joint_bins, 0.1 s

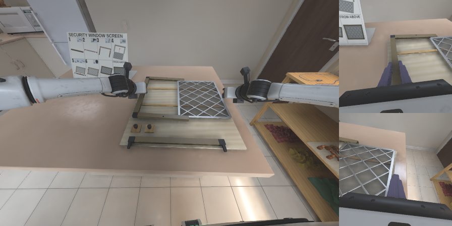R joints 103 59 -121 99 -139 43 75, 653 -370 928, 76 -10 -64, -12 -99 0, 0. L joints 96 27 -111 83 -132 43 80, 713 102 940, 76 -16 -64, -12 -99 10, 23. Torso joints 345. Base. Head -5 45. Camera 152 -7 1316, 70 -6 -71, -9 -100 0

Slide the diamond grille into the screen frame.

127 127 128 127 128 128 129 0 127 118 129 124 128 133 132 0 129 128 128 128 128 128
